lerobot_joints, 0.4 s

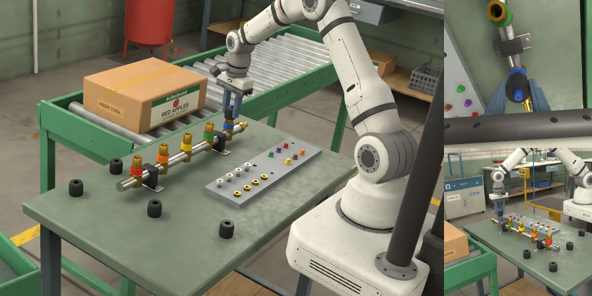R joints 18 41 88 0 50 78, 634 -183 116, 0 0 -100, 99 -10 0, 33. Torso joints 520. Base. Camera -378 1245 866, 52 -73 -45, -77 -63 12
{"j1.pos": 17.7, "j2.pos": 41.3, "j3.pos": 88.2, "j4.pos": 0.1, "j5.pos": 50.2, "j6.pos": 78.3, "grip.pos": 30, "t1.pos": 520.2, "forward.pos": 0.0, "left.pos": 0.0, "turn_left.pos": 0.0}

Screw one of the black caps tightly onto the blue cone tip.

{"j1.pos": 17.5, "j2.pos": 41.6, "j3.pos": 87.8, "j4.pos": -0.1, "j5.pos": 50.9, "j6.pos": 94.8, "grip.pos": 18, "t1.pos": 520.2, "forward.pos": 0.0, "left.pos": 0.0, "turn_left.pos": 0.0}
